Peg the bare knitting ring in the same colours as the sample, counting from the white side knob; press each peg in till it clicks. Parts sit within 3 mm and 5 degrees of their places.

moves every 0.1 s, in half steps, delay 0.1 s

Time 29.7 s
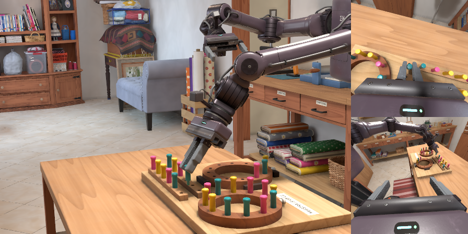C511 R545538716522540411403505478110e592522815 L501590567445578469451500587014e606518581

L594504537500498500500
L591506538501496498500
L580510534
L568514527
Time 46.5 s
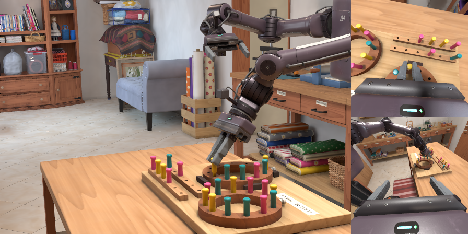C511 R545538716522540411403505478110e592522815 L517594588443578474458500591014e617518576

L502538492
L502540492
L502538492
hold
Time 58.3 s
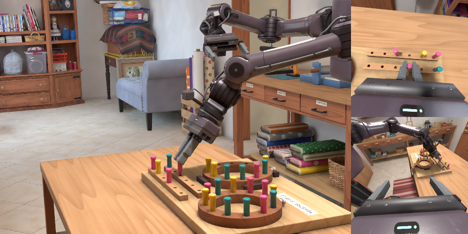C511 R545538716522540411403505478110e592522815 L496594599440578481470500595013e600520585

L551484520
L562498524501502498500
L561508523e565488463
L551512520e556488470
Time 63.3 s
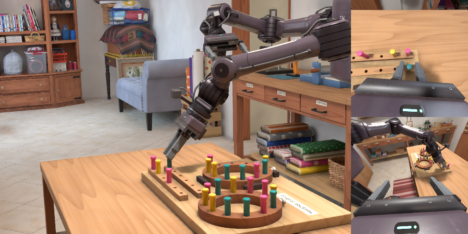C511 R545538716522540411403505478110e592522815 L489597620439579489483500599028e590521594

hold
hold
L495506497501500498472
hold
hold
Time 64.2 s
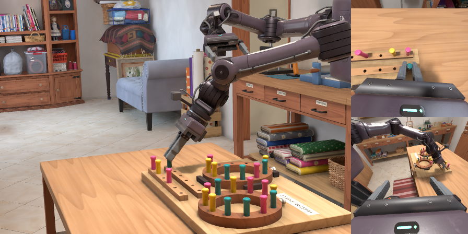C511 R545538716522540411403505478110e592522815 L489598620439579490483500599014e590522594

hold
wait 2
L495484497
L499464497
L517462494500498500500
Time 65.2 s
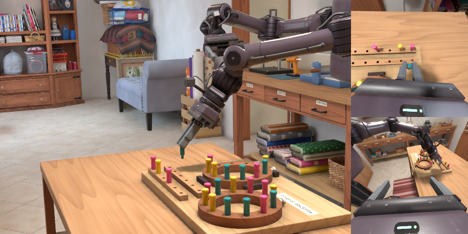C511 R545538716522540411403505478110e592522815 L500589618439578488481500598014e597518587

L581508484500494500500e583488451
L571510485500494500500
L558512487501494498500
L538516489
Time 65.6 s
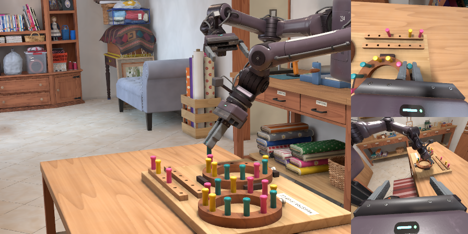C511 R545538716522540411403505478110e592522815 L518589615440578485476500597014e610517579

L520518493
L506514497
hold
L497504498
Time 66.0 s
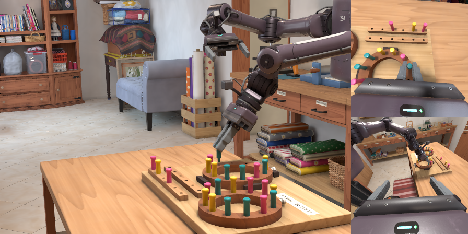C511 R545538716522540411403505478110e592522815 L523591615440579485475500597014e614517577

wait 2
L497510498
L497516498
L497518498
L498518496
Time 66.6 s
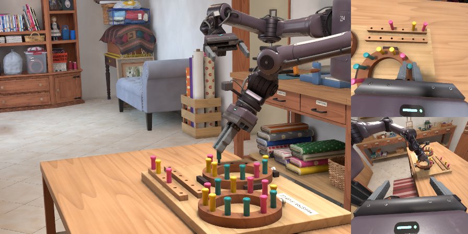C511 R545538716522540411403505478110e592522815 L523592615440579485475500597014e614518577

L498526495
L498532495
L501536494
L502538492
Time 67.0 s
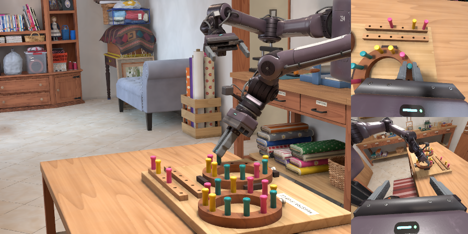C511 R545538716522540411403505478110e592522815 L523595615439578485475499597014e614519577

hold
hold
L498518495
L498508496499498493510
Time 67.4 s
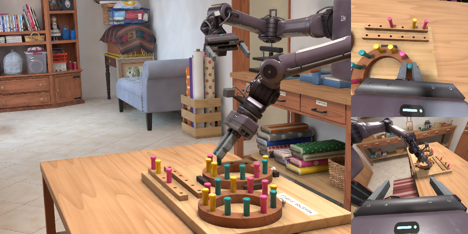C511 R546538716522540411403505478110e591522815 L523596615438577485475499597014e614519577

L498506496500498496508
hold
hold
hold
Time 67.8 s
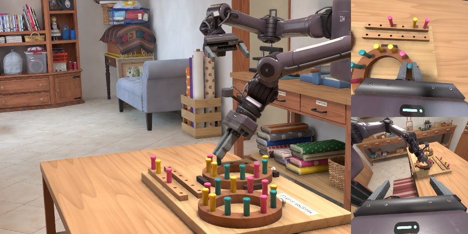C511 R545538716522540411403505478110e591522815 L523596615440578485474499597014e614519577

hold
hold
hold
L496484500
L490464497500500500506
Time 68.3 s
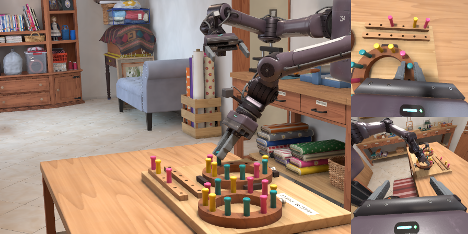C511 R545538716522540411403505478110e592522815 L523596614440579484474500597022e614519577

L466464490
L437474485
L411488482501502498500e475486511
L397498478e466488520
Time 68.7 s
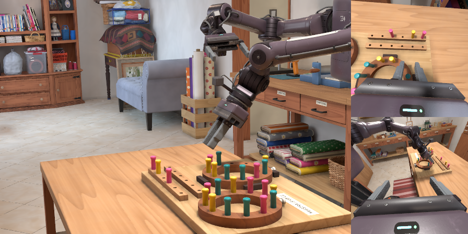C511 R545538716522540411403505478110e592522815 L514588613440578485475500597028e610518579

L392504476e460492521
L394508477
L403510480
L419516481500502500500
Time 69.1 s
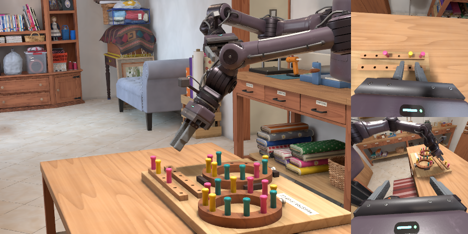C511 R545538716522540411403505478110e592522815 L492588608440579485475499597028e596517588

L443522486
L465524489
L481518494
hold
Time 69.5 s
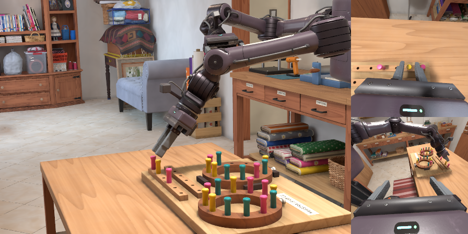C511 R545538716522540411403505478110e592522815 L482591606440579486476500597028e588520596

hold
hold
L495524497
L493542496
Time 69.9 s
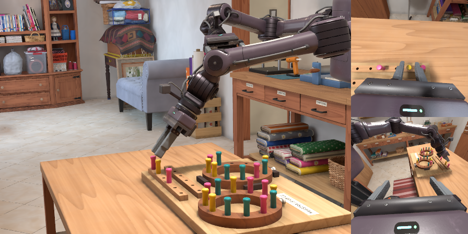C511 R545538716522540411403505478110e592522815 L481592606440579486476499597028e588520596

L493540496
L492528498
L495516497
hold
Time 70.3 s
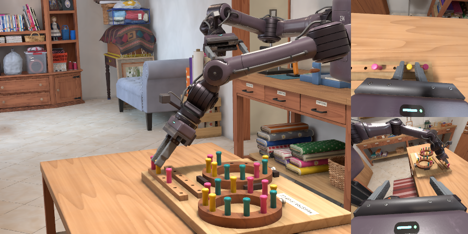C511 R545538716522540411403505478110e592522815 L481598606440579486476500597028e587523597

hold
L493506496500500500472
hold
hold
hold
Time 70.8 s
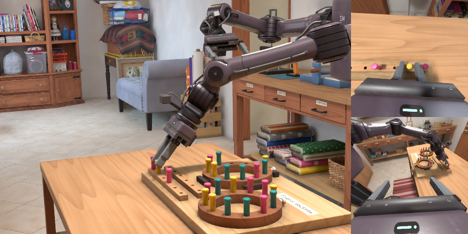C511 R545538716522540411403505478110e592522815 L481598606440579486476500597028e587523597

L495506497
hold
hold
hold
L493486496
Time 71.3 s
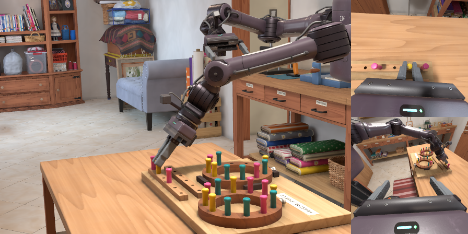C511 R545538716522540411403505478110e592522815 L481598606440579486476500597014e587523597

L495462497
L504442500
L517436503
L544440507
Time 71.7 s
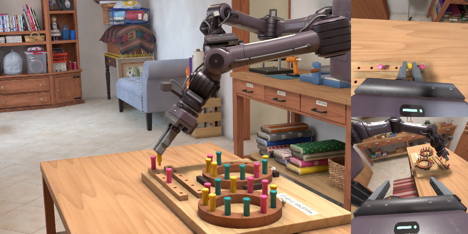C511 R545538716522540411403505478110e592522815 L483588607440578485476500597014e589520595

L570452514e572462433
L589470518
L597490520
L598504521
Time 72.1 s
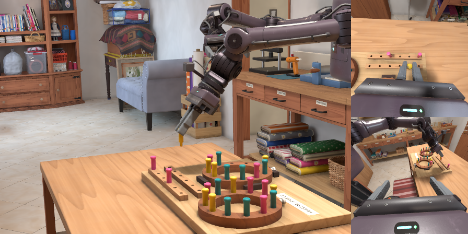C511 R545538716522540411403505478110e592522815 L500578610440578485476500597014e599514585

L598510521
L598522521501498498500
L594534521
L572550515
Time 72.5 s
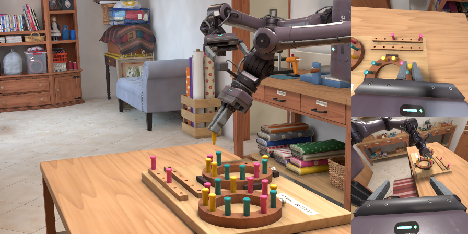C511 R545538716522540411403505478110e592522815 L522580615440578485475500597014e613514577

L545558510
L521554503
L507540499
L501524498
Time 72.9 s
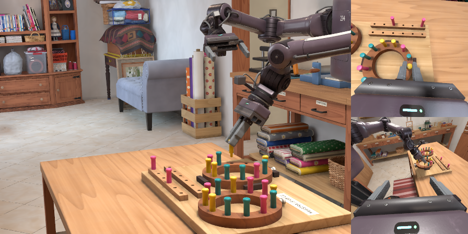C511 R545538716522540411403505478110e592522815 L532590618440579485475500597014e619517575

hold
hold
hold
L495510497
L493516496
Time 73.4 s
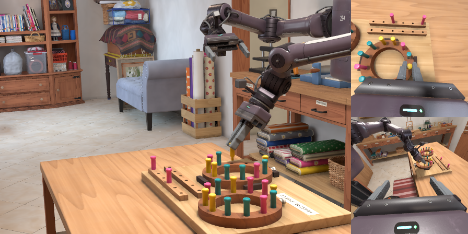C511 R545538716522540411403505478110e592522815 L532591618440579485475500597014e619518575

L495518497
L497518498
L499524497
L500532496
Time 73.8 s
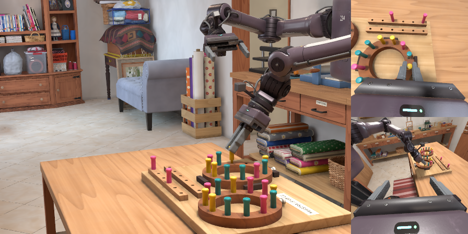C511 R545538716522540411403505478110e592522815 L532594618440579485475500597014e619518575

L501536494
L501536494
L501536494
hold
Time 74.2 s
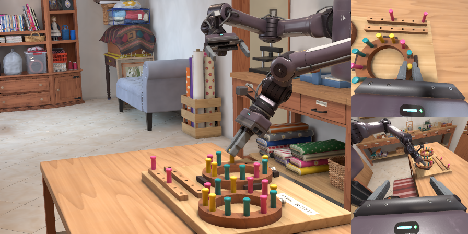C511 R546538716522540411403505478110e592522815 L532596618438577485475499597014e619519575

hold
L500518496
L498508496499500493510e516484493
L497506498498500495508e516488493
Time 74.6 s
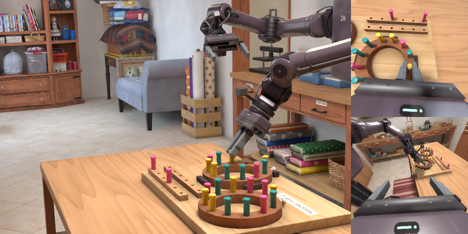C511 R545538716522540411403505478110e591522815 L532596618439578485475499597014e619519575

Le523492492
L499506497
hold
hold
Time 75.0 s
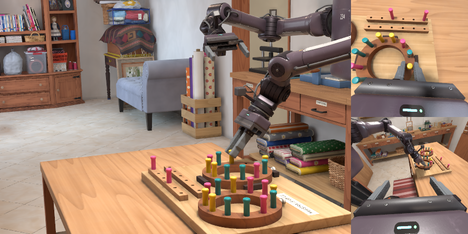C511 R545538716522540411403505478110e592521815 L532596618440579484475500597022e618518575

hold
hold
hold
L497484498
L491464495500500500506
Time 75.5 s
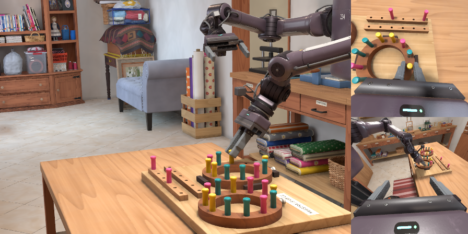C511 R545538716522540411403505478110e592521815 L532596618440579484475500597022e618518575

L471468479500498500500
L447482460501496498500
L426492444501494498500
L416500437500494500500
